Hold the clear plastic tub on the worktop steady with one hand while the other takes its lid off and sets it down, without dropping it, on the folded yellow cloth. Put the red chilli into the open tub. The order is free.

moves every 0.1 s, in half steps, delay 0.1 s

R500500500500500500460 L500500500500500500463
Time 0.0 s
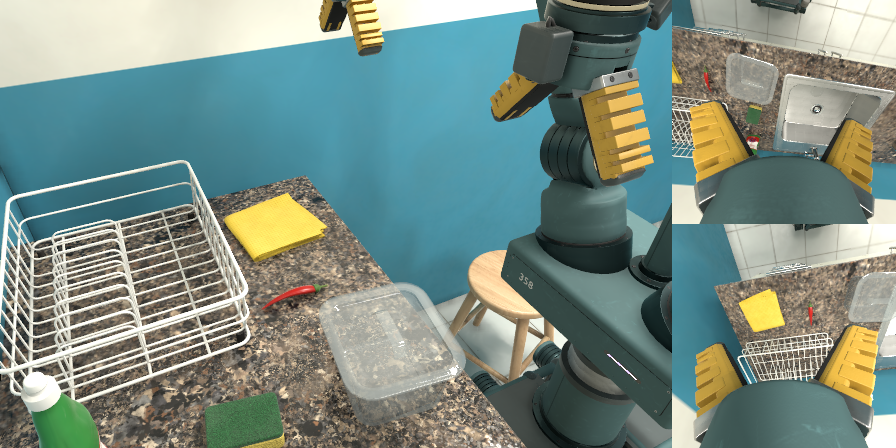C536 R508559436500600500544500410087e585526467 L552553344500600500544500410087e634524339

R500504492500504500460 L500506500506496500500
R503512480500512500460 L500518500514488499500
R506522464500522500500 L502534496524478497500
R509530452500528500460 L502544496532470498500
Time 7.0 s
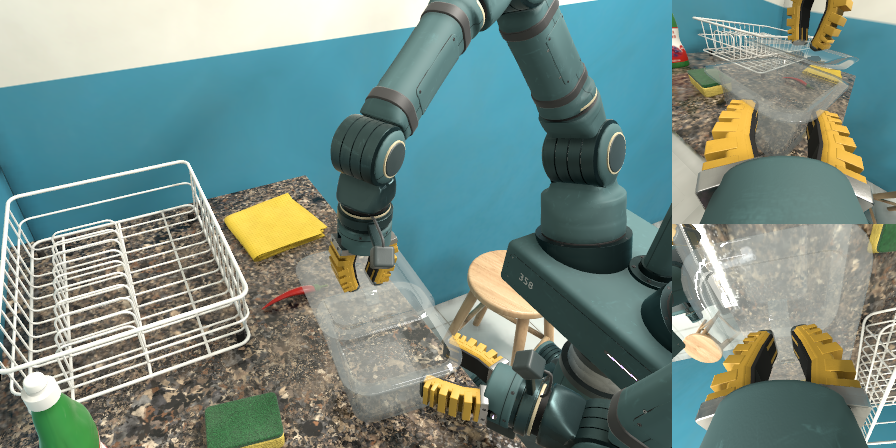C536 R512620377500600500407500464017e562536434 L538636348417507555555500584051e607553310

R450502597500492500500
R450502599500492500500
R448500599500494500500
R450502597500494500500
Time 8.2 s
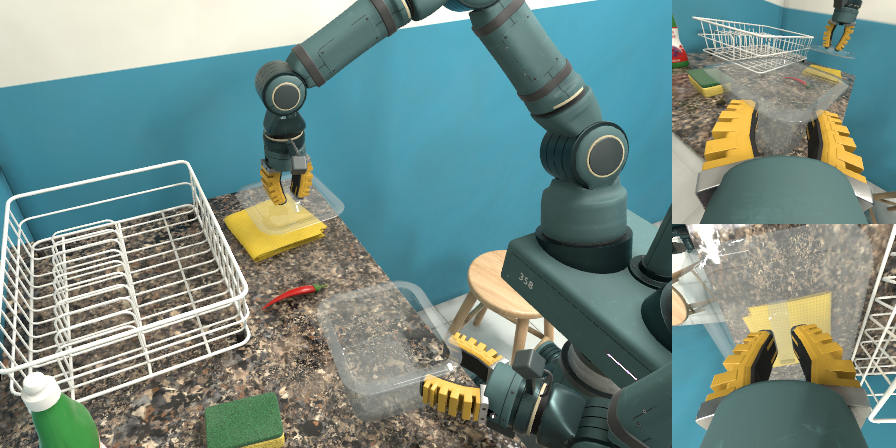C536 R481627437500600500413500450017e555541458 L538636348417507555555500584051e607553310

R470572558502494502500
R475568551502494502500
R484556533
R491542515
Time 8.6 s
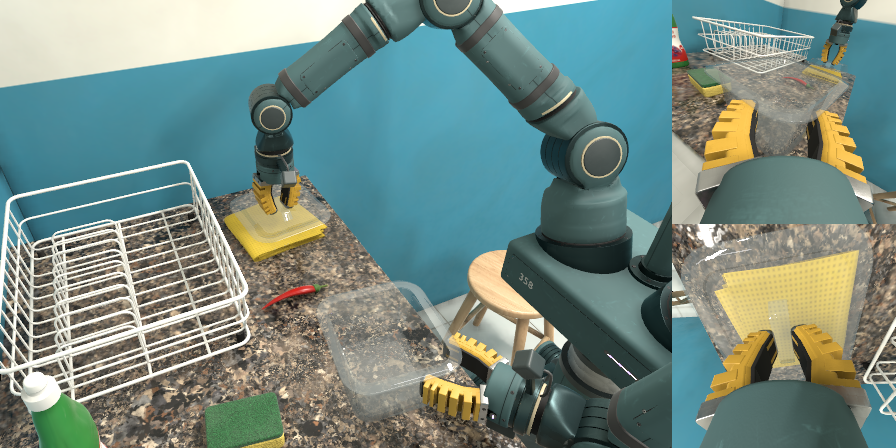C536 R474643449500600500416500446017e546551461 L538636348417507555555500584051e607553310

R498524504
R500510500
hold
hold
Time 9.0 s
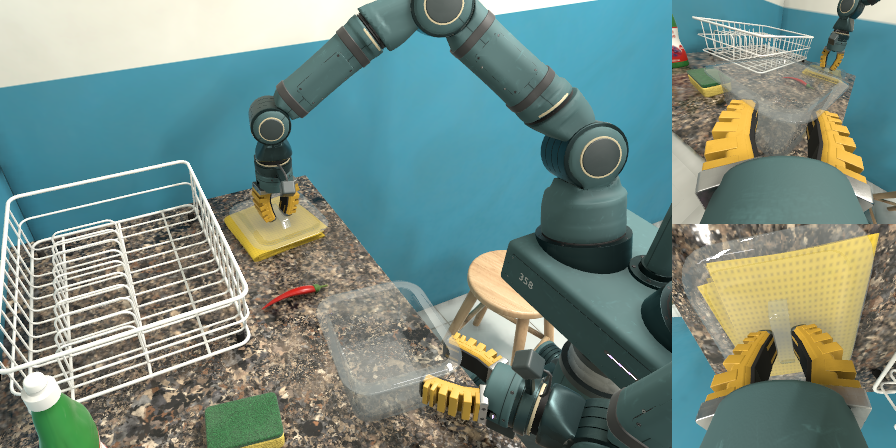C536 R474646450500600501416500446017e545552461 L538636348417507555555500584051e607553310

R500502498498500500516 L500498500500500500506
hold
hold
L500500500
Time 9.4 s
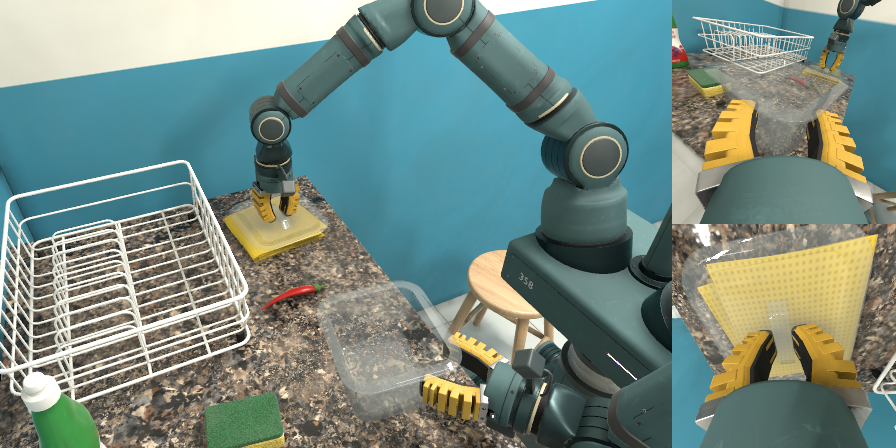C536 R474647449500600500416500446028e545552461 L538636348417507555555500584056e607553310

hold
hold
R502488500 L500504500
R502468500 L500512500
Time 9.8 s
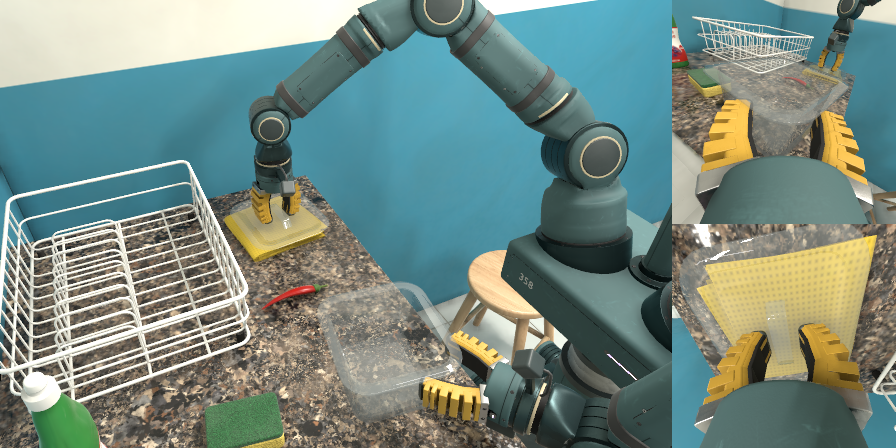C536 R474646449500600500416500446033e545552461 L538636348417507555555500584059e607553310

R503452490500490500507 L508514494e492508498
R508450472500476498500 L523508485e504502494
R515458455500460498500 L540496474e523490491
R522472441500450498500 L550484465e543478491
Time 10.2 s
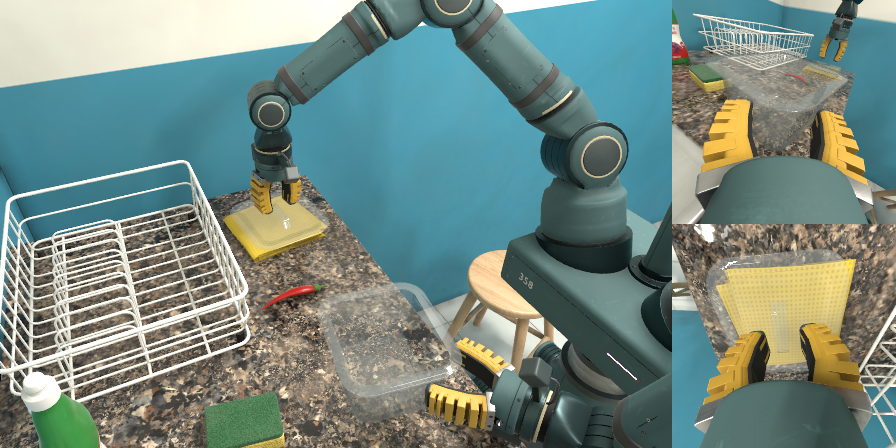C536 R475637446500600500422500437041e548549461 L541638346417507555555500584059e606554309

R524480433500444498500 L548462469
R524482433500440498500 L536436476
R522482435500442498500 L523422485
R522484433498442498500 L519426489
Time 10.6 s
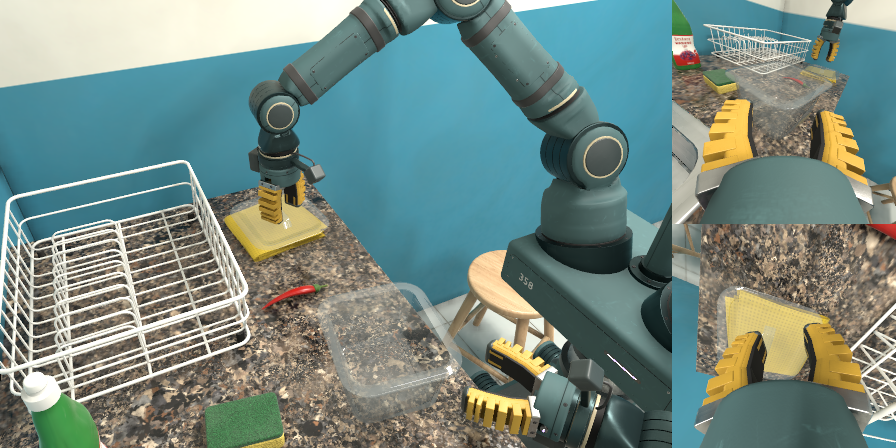C536 R480633433502600500453501411042e550546459 L550628340417507555555500584059e617547309

R522484431498442498500 L515440491
R524484433500442498500 L508456492
R524482433500444498500 L506474496
R522482435500444500500 L502488498
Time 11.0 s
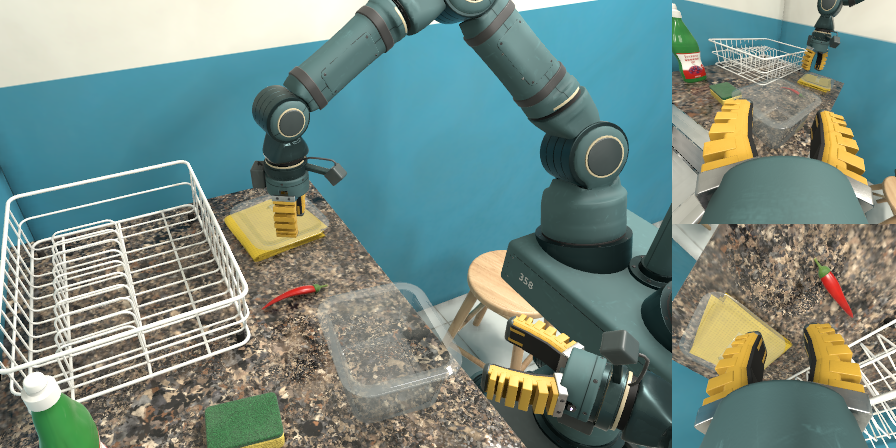C536 R485629419503600501494501400042e551545455 L553617339417507555555500584059e630537315

R520484435498444498500
R520486441498450498500e495504490
R517488453500458498500
R512490465500468500500
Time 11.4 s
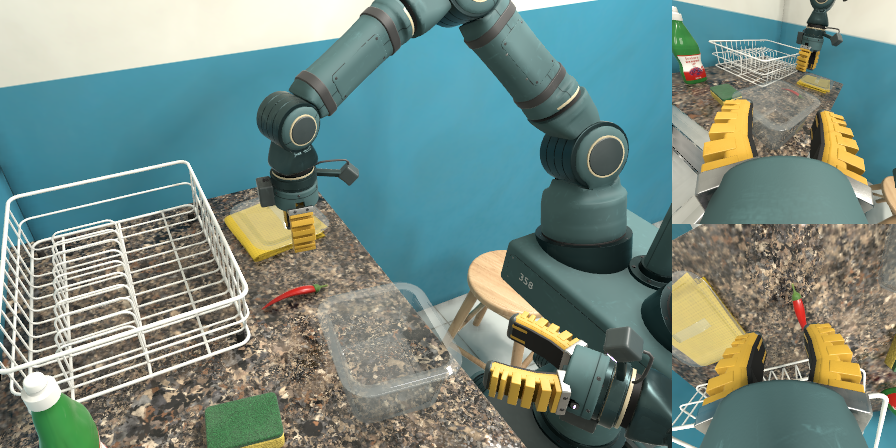C536 R489626406503600501531500405042e550545452 L553616339417507555555500583059e631537315

R507494478500482500500
R503498490
R500500498500498500500
hold
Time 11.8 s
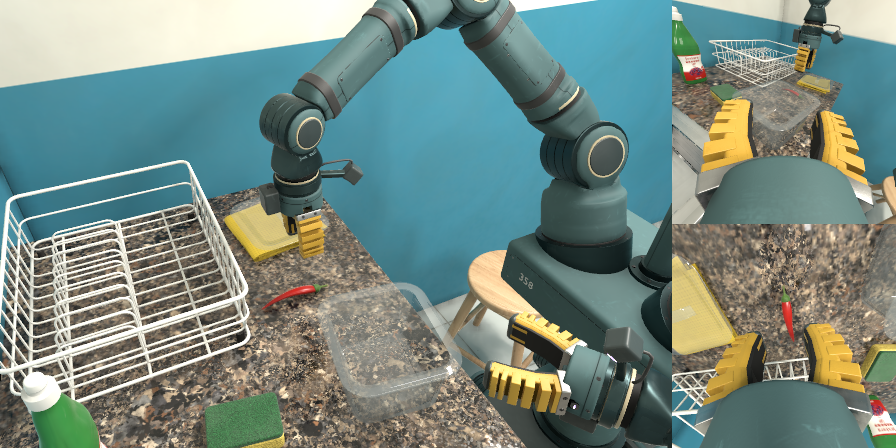C536 R491625402503600502542500409042e550545451 L553616339417507555555500584059e631537315

hold
R498522498500502500494
R494546496
R490576493
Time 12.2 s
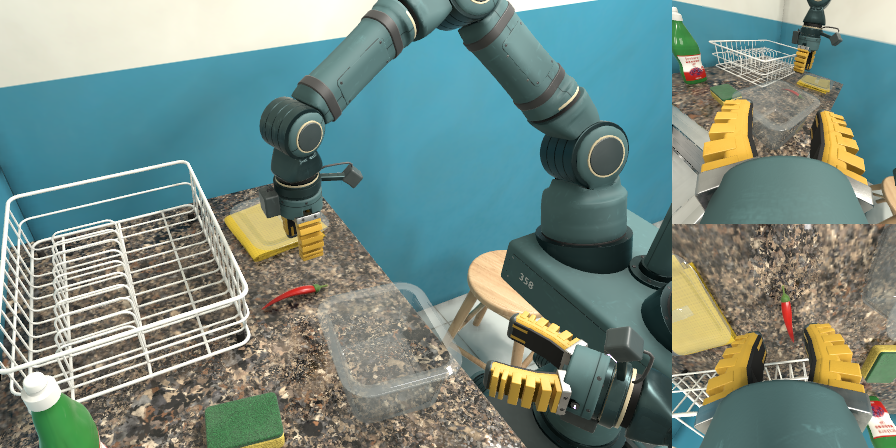C536 R490628402503600502542501409042e550545450 L553616339417507555555500584059e631537315

R487588491
R489588491
R491578491
R494562496
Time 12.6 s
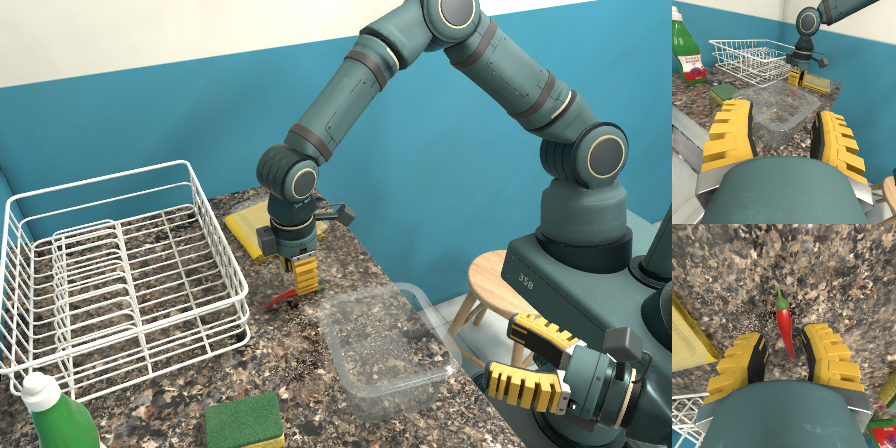C536 R488645400503600502542500409037e543553447 L553616339417507555555500584059e631537315

R496546498
R500522500
L502500500
R500500500
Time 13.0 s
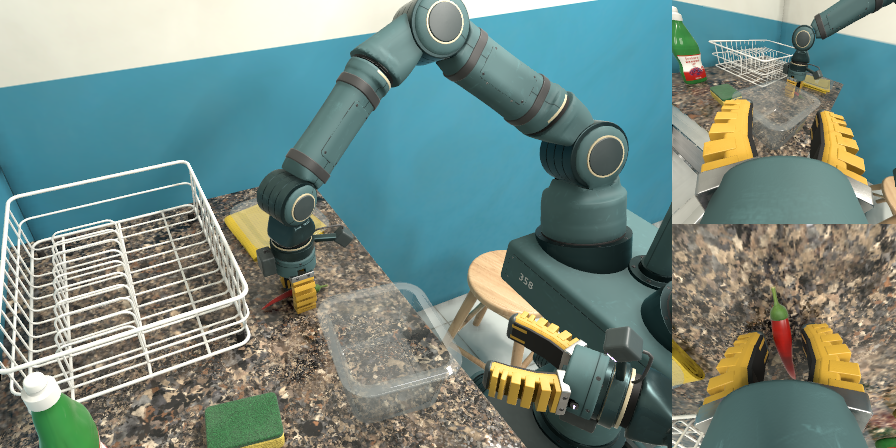C536 R488653399503600502542501409037e539557445 L553616339417507555555500584059e631537315

R500500500500500500476
hold
hold
hold
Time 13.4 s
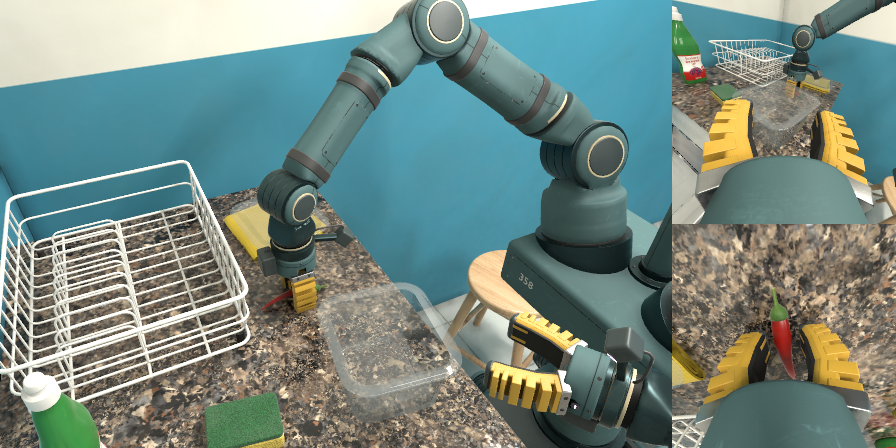C536 R488653399503600502542500409024e539557445 L553616339417507555555500584059e631537315

hold
hold
R500500498500500500497
hold
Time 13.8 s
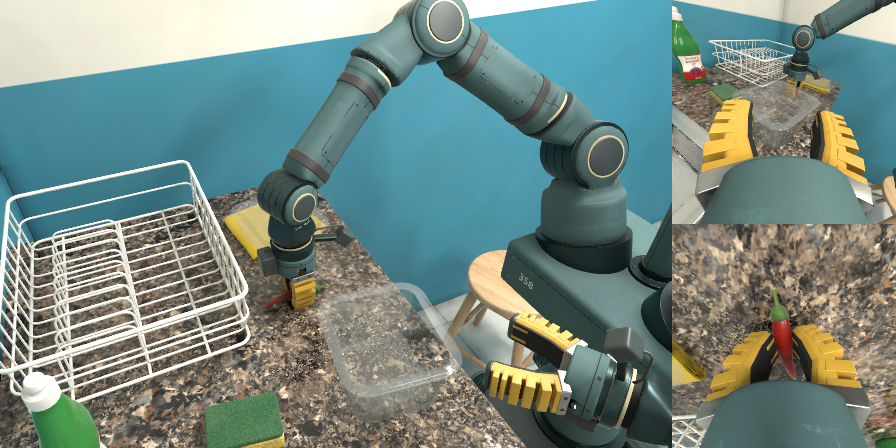C536 R488653399503600502542501409016e539557445 L553616339417507555555500584059e631537315

R500500500
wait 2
R500484500
R500462500500498500500
R500436500500490498500
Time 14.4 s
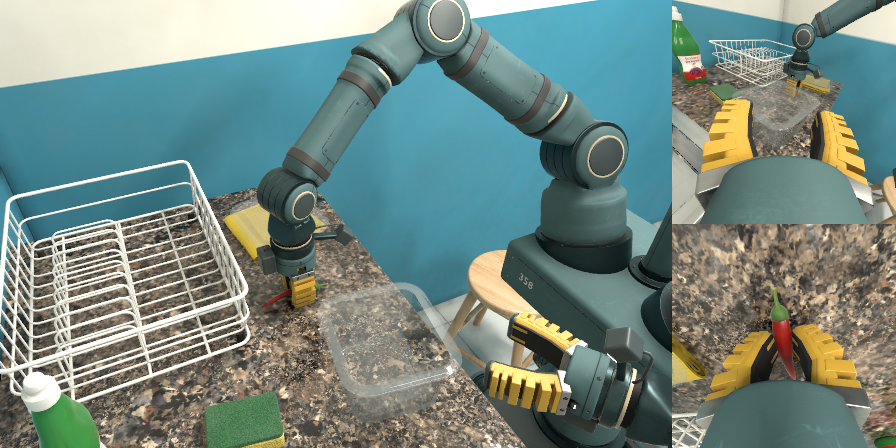C536 R487651399503600502542500409015e539557445 L553616339417507555555500584059e631537315

R500420500500482498500
R502410496502476498500e521474515
R509406489504472496500
R526416470504468496500
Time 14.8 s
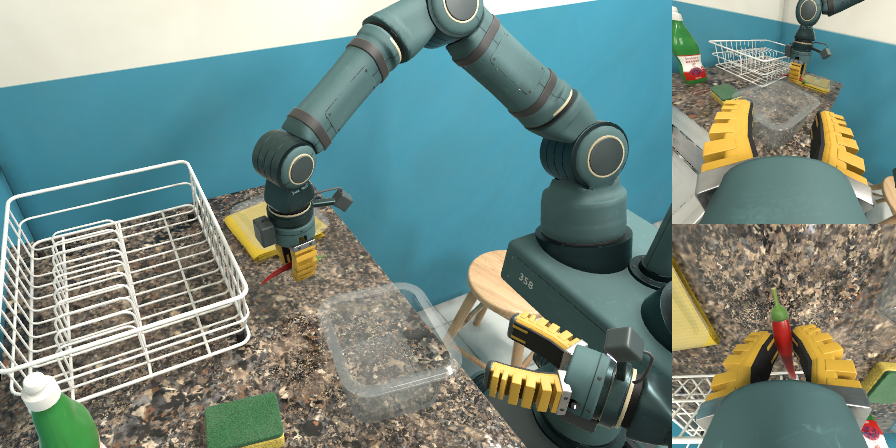C536 R488634399504600503554501416015e544551447 L553616339417507555555500583059e631537315

R545434449502466496500
R560454432502468496500
R567472424504472496500
R569488420504476498500
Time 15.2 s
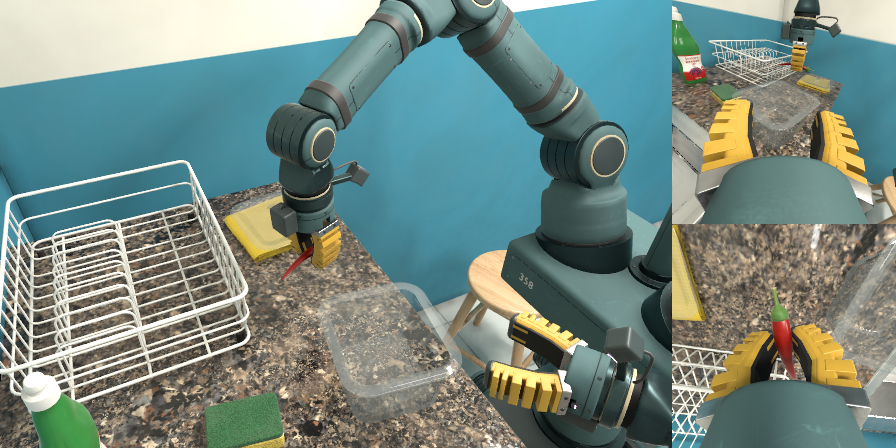C536 R498622388505600506572500430015e548546445 L553616339417507555555500584059e631537315

R569496420502478498500
R569500422502478496500
R569500422502476496500
R563502428500478498500
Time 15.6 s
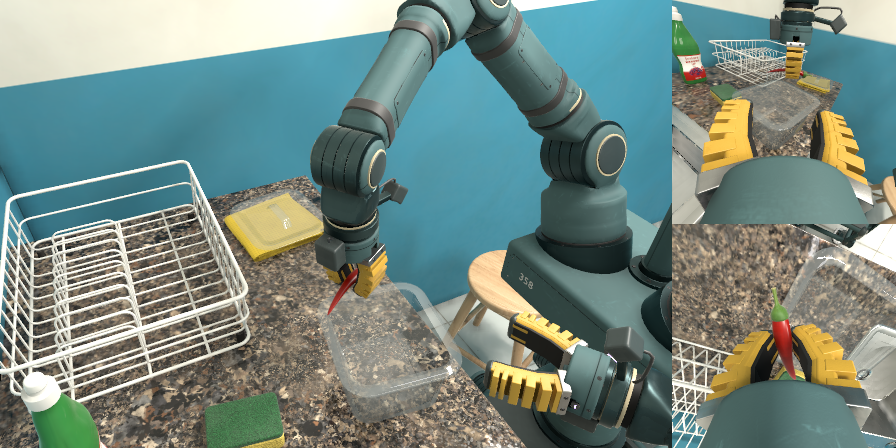C536 R512621372506599509582501443015e550545437 L553616339417507555555500584059e631537315

R556506437500482498500
R534512460500486498500
R517514479500488498500
R504510494
